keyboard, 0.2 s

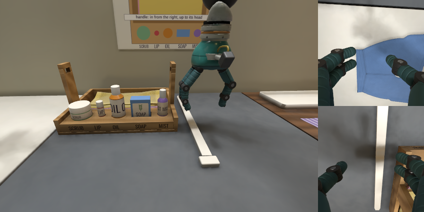R 119 154 342, 0 100 0, -100 0 -10, 79, tips 0 -49 146, 12 48 147, -12 48 147. L -389 25 255, -1 100 0, 5 0 -100, 49, tips 0 34 146, 12 -32 147, -12 -32 147. Base. Head -9 26. Camera 997, 0 43 90, 100 0 0

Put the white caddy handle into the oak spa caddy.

R> d2 f12 w1 e3
